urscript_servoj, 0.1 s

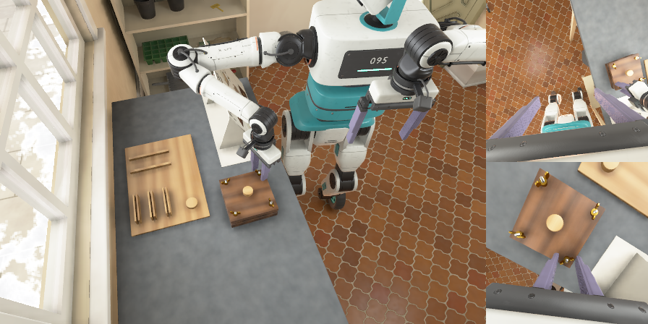R joints 27 88 -41 138 -101 82 107, 279 -338 890, 0 -1 -100, -84 -54 0, 40. L joints 122 3 -87 82 -59 98 -97, 369 -56 1165, 0 0 -100, 0 -100 0, 128. Torso joints 383. Base. Camera 832 -431 1769, -56 4 -83, 8 100 -1
servoj([0.4759, 1.5424, -0.7179, 2.4109, -1.7709, 1.4350, 1.8723]) # right
rq_move(176) # right
servoj([2.1267, 0.0439, -1.5197, 1.4312, -1.0262, 1.7103, -1.6998]) # left
rq_move(0) # left
set_torso([0.383])
set_base([0.000, 0.000, 0.0000])

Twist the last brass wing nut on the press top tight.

servoj([0.4705, 1.5501, -0.7146, 2.4072, -1.7622, 1.4226, 1.3579]) # right
set_base([0.000, 0.000, -0.0003])
